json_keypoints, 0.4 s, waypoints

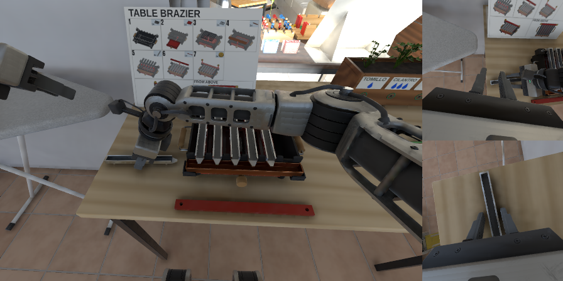R 393 192 20, -1 47 -88, 100 2 0, 36. L 414 302 210, 55 -15 -82, -27 -96 0, 28. Base. Head 1 49. Camera 118 2 410, 66 1 -75, 2 -100 0
{"right": {"points": [394.0, 135.6, 125.5, 365.3, 191.9, 19.7, 420.9, 192.7, 19.7]}, "left": {"points": [347.6, 320.4, 308.2, 407.6, 278.9, 210.0, 420.4, 324.7, 210.0]}, "base": [0.0, 0.0, 0.000], "head": [0.022, 0.853]}

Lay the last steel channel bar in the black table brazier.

{"right": {"points": [394.0, 135.6, 124.9, 383.0, 192.2, 19.1, 403.0, 192.5, 19.1]}, "head": [0.020, 0.852]}
